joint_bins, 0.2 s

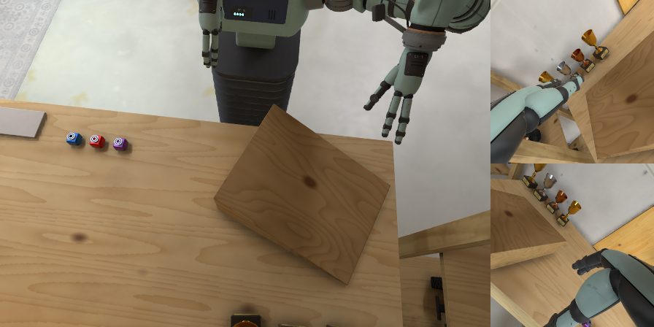R joints 130 60 -76 120 -114 108 -125, 338 -59 282, 0 0 -100, 100 0 0, 81, tips 13 -10 103, 18 89 104, 3 90 105. L joints 85 80 -38 102 127 -121 83, 454 305 297, 0 0 -100, -100 0 0, 42, tips 60 -72 73, 28 -122 80, 4 -131 82. Torso joints 383. Camera 820 71 819, -36 -5 -93, -13 99 -1

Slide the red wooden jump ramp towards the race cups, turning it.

119 129 128 129 123 119 136 233 128 135 129 128 121 129 128 121 128 121 130 129 132 121 134 130 104 128 128 128 128 134 134 128 136 136 128
